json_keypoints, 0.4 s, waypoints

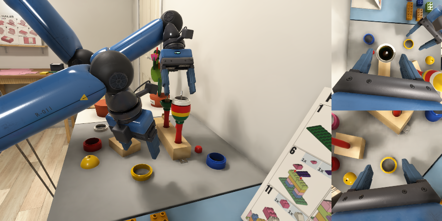R 425 -125 84, 28 30 -91, 73 -68 0, 75. L 561 -39 211, -2 -52 -85, -99 11 -4, 69. Base. Camera 347 -535 339, 31 89 -34, 95 -31 4
{"right": {"points": [391.3, -160.9, 193.7, 390.0, -92.7, 84.2, 459.3, -157.5, 84.1]}, "left": {"points": [563.0, 23.6, 313.0, 516.6, -34.2, 208.7, 604.6, -43.6, 212.3]}, "base": [0.0, 0.0, 0.000]}

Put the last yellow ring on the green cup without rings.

{"right": {"points": [405.2, -146.8, 159.1, 391.4, -91.6, 43.3, 460.6, -156.4, 43.0]}, "left": {"points": [540.2, 109.3, 293.0, 503.7, 40.2, 190.2, 597.9, 56.7, 190.1]}}
